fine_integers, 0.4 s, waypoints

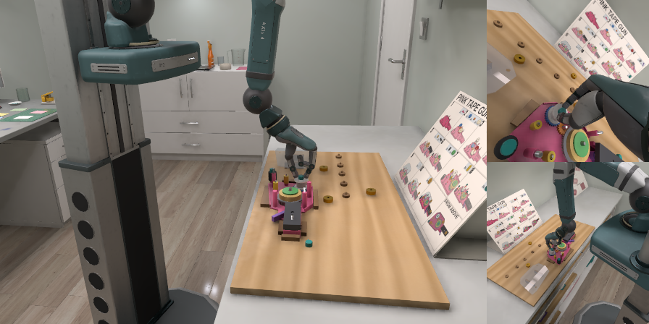R 468 124 71, 0 0 -100, 97 26 0, 4, tips 15 33 124, 16 60 126, 6 44 69. Base. Camera 771 -843 493, -41 84 -36, 90 43 -3
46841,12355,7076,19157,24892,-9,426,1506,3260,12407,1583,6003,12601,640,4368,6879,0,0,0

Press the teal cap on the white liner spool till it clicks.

46800,12340,7124,19155,24891,-7,1068,1501,2898,12410,1544,6474,12543,632,4358,6902,-11,0,-2
